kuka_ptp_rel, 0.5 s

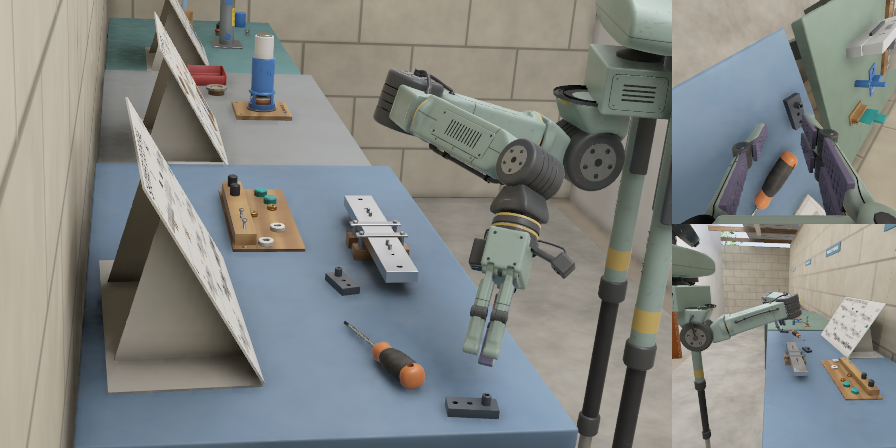R joints -19 106 -88 103 -105 65 -33, 424 612 58, 19 59 -79, 23 75 61, 44. Torso joints 583. Base. Camera 572 1896 681, 4 -94 -35, -100 -6 7

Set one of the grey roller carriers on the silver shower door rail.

PTP_REL {A1 -3.79, A2 0.28, A3 -0.58, A4 -7.18, A5 6.54, A6 3.05, A7 -8.93}
